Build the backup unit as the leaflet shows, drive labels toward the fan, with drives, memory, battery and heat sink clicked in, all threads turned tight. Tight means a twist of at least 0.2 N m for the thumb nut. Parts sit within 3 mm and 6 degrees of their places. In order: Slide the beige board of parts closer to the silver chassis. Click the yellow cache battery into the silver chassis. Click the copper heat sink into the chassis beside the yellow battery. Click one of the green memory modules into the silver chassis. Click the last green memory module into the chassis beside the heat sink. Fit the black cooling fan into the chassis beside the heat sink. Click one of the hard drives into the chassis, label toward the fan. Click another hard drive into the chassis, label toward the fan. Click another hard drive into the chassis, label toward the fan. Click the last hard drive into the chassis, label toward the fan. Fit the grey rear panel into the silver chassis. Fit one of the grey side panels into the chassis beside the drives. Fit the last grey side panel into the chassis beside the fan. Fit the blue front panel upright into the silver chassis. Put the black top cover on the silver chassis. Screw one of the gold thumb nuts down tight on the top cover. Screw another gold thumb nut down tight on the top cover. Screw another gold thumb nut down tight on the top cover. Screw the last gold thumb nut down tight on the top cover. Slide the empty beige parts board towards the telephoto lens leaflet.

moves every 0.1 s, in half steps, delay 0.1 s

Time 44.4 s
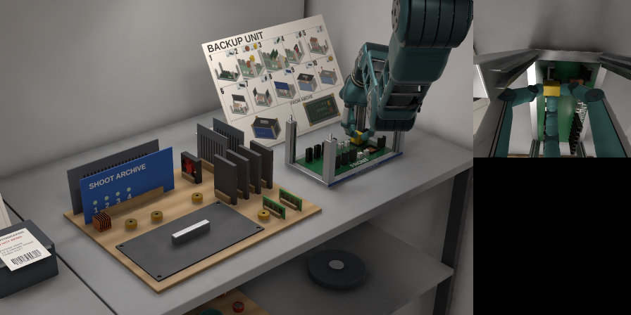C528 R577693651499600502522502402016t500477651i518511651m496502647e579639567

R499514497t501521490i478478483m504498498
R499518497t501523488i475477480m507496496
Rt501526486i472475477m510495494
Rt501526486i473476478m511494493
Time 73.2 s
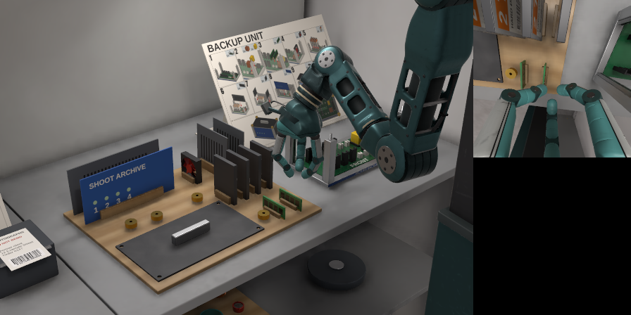C528 R535681580500600500594500533020t500482652i516509652m484509652e580646532

R473500479500490500500 B500500475
R473500476500490500500 B500500476
R473500479500490500500 B499500477
R473500479500490500500 B499500477
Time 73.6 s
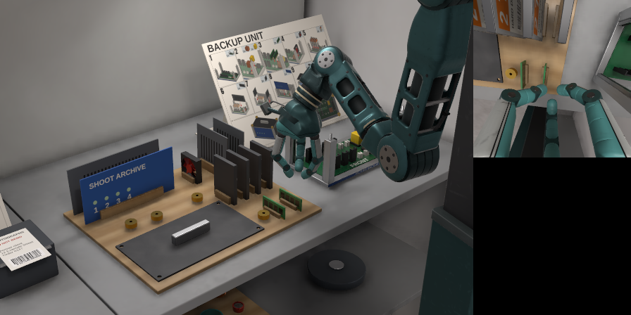C528 R535681580501600500594499534020t500482652i516509652m484509652e581646532

R475498480499492502500 B500500477
R478500480499492502500 B500500477
R476500481500492500500 B500500479
R476500481500490500500 B500500480
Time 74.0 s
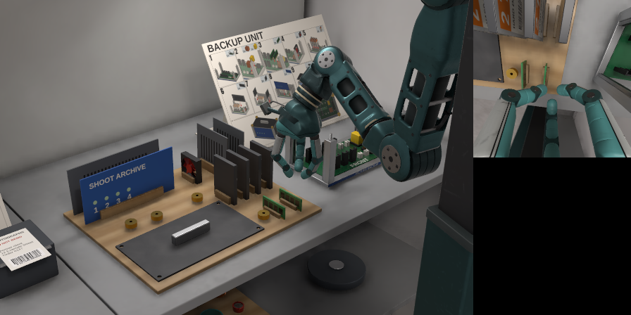C528 R535681580500600500594500533020t500482652i516509652m484509652e582646533

R478498480500490500500 B500500480
R478500480500492500500 B500500480
R478500482500492500500 B500500481
R480500484499492502500 B500500482
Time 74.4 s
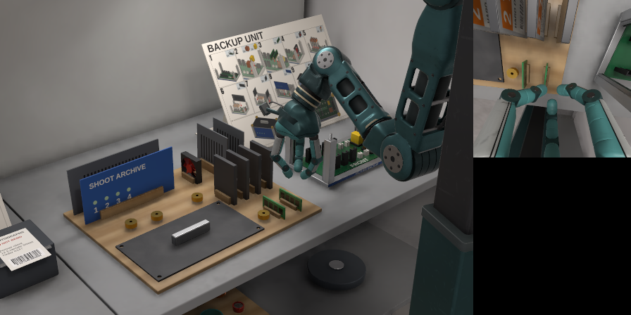C528 R534681580501600500594499534020t500482652i516509652m484509652e583646533

R480500484499492502500 B500500483
R481500485500494500500 B500500484
R481500485500494500500 B500500485
R483500486500494500500 B500500485
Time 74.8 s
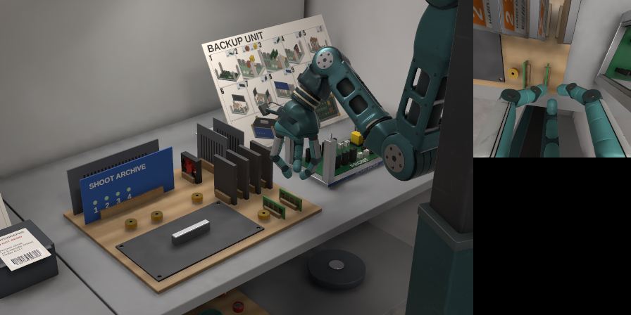C528 R534681580501600500594499534020t500482652i516509652m484509652e583646534

R483500486500494500500 B500500486
R485500487500494500500 B500500487
R486500488499494502500 B500500488
R486500488499494502500 B500500489
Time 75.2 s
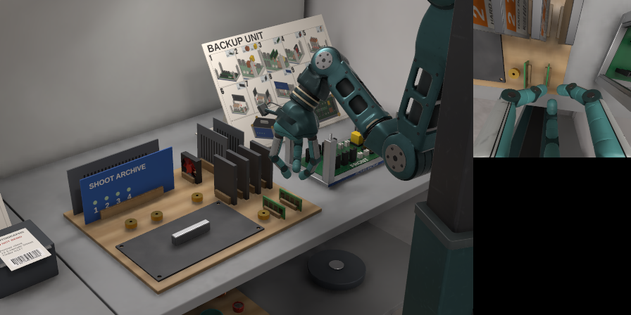C528 R534681579501600500594499535020t500482652i516509652m484509652e584646534

R488500489500494500500 B500500490
R488500489 B500500491
R490500490500496500500 B500500491
R491500492500496500500 B500500492
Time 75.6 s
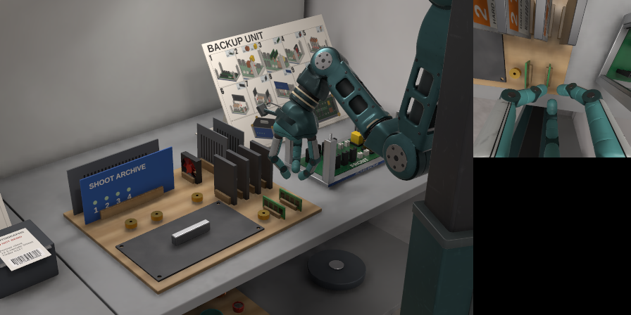C528 R533681579501600500594499535020t500482652i516509652m484509652e584646534

R491500492500496500500 B500500494
R490500493 B499500495
R492500494499498502500 B499500496
R493500495 B500500497
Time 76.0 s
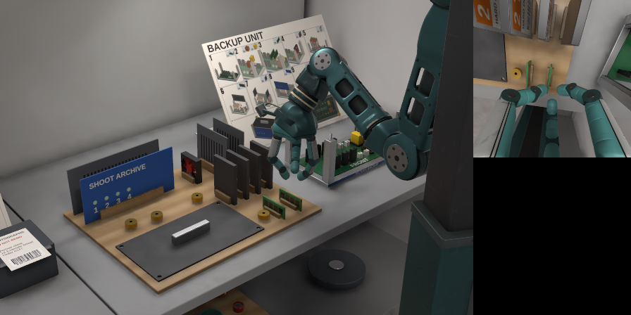C528 R533681578501600500593499536020t500482652i516509652m484509652e584646534

R496500495500498500500 B501500498
R497500498500498500500
R498500499500498500500
R497500498500498500500
